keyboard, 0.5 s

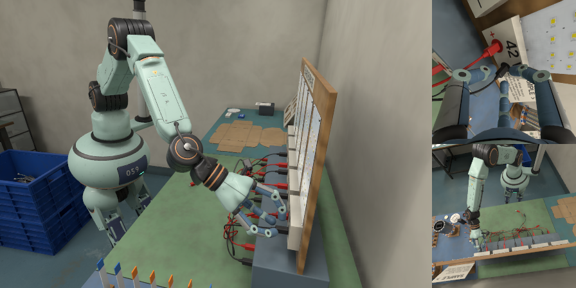R 127 377 426, 79 57 -23, 14 -54 -83, 28, tips 0 -24 146, 16 9 145, -20 12 146. Base. Camera 556, 0 40 92, 100 1 0

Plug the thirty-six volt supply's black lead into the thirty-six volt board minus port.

> a25 r12 w18 k12 q3 j10 x28 thumb 0 12 -5 index -13 -8 -5 middle 14 -9 -7
